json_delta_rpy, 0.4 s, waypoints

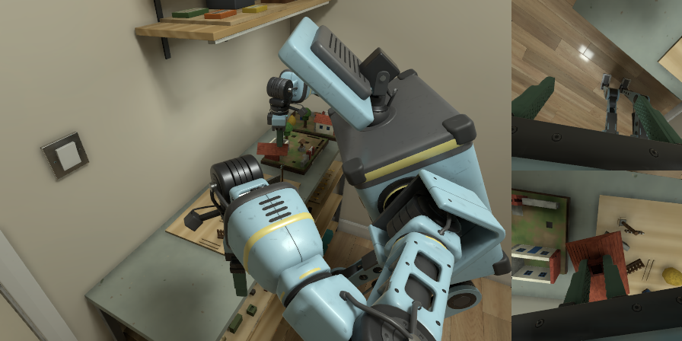R 354 -328 178, 0 -1 -100, 6 100 -1, 18. L 408 301 244, -1 0 -100, 0 -100 0, 110. Base. Camera 330 702 741, 10 -82 -56, -100 -9 -4

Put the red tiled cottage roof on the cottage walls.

{"right": {"position": {"x": 7.3, "y": -33.2, "z": -11.5}, "rotation": {"roll": -0.3, "pitch": -0.2, "yaw": -26.2}, "grip": 0.07}, "base": {"forward": 0.1, "left": 0.1, "turn_left": 0.0}}
